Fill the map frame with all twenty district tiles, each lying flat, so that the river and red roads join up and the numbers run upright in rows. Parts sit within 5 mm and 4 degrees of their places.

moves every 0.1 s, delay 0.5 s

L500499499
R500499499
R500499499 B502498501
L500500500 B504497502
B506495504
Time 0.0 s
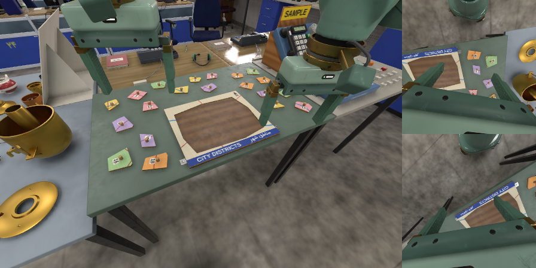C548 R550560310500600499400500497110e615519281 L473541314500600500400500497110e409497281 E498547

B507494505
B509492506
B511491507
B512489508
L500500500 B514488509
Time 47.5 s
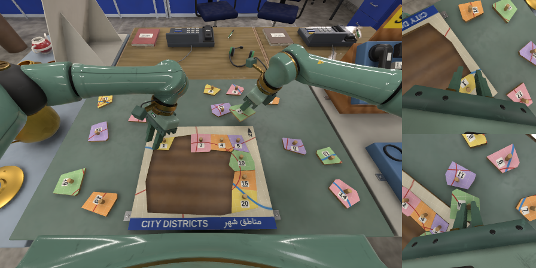C557 R535610345472594519556499583010e607550290 L456610312458585469441501581029e413547302 E500557

R447499472500475500500 L452500517500531499500
R452499473500476500500 L454500516501530499500
R456500474500477500500 L456500515501529499500e469522457
R464504479500482500500 L463504513501526500500
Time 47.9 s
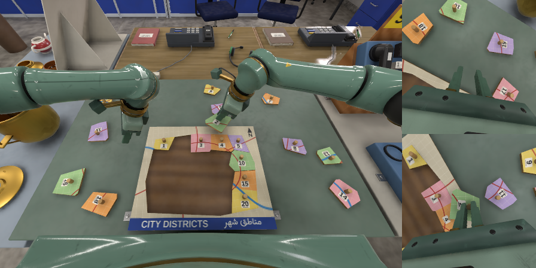C557 R515610335467594508525500597010e598550296 L436610318451586488477501597029e401546295 E500557

R472509484500486501500 L469508512501522500500
R482512489500490501500 L478511509500516500500e488510476
R489512493500494500500 L485511506500512500500
R495509497500498500500 L492510502500507500500
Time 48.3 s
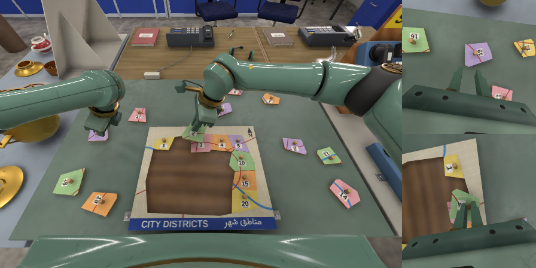C557 R494610324467594496489500599010e582550302 L417610325453588508519501598029e385554281 E500557

R499506498 L497507501501503500500
hold
R501501500 L500501500
L500500499
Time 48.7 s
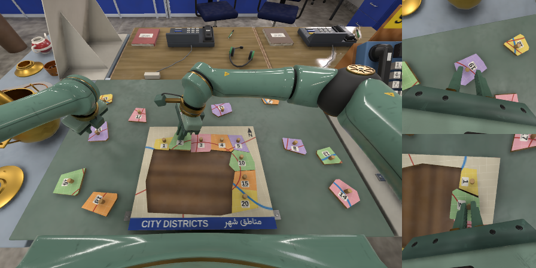C557 R482615318468594489470500595010e570553304 L404614329458588521547502588029e376560266 E500557

L500500499
hold
hold
hold
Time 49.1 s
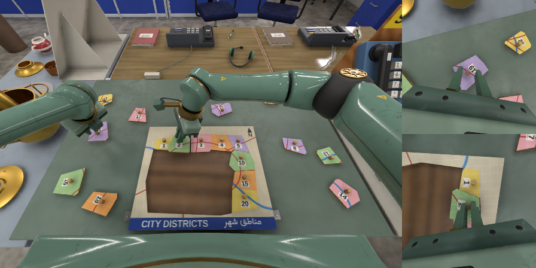C557 R482617317467594489469500595010e569554304 L403616330458588523549501587029e376561265 E500557

L501502499
R501500500500499500500 L501504498
R501504500 L501506498
R501507500 L500507499
R501507501 L500507500499500500500
R501504502 L500507500
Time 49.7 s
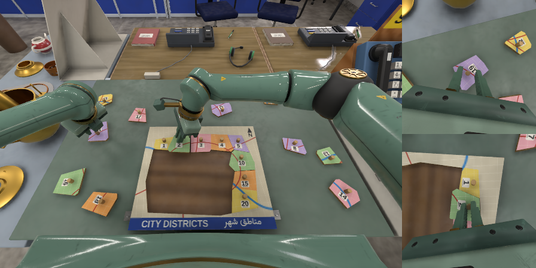C557 R482617317468594489469500595010e569554304 L403617330458588523549501587029e376561265 E500557

R501503501 L501505500
R500502500500500500518 L500503499501500500471
L500501499
hold
